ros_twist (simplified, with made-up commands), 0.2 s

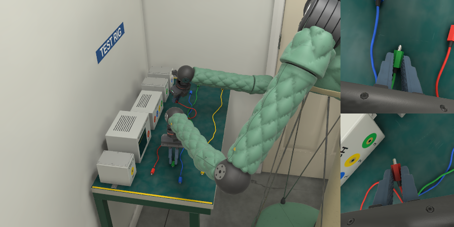R 761 -74 866, 39 -15 -91, -34 -94 1, 14. L 591 300 797, -12 40 -91, 96 28 0, 14. Base. Camera 23 1317 1878, 40 -72 -57, -89 -46 -5

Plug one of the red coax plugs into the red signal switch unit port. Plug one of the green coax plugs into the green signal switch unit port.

right_twist: {linear: {x: -0.054, y: 0.203, z: 0.008}, angular: {x: 0.02, y: 0.01, z: 0.68}}
right_gripper: {position: 0.000}
left_twist: {linear: {x: 0.000, y: 0.000, z: 0.000}, angular: {x: 0.00, y: 0.00, z: 0.00}}
left_gripper: {position: 0.000}
cmd_vel: {linear: {x: 0.000, y: 0.000}, angular: {z: 0.00}}
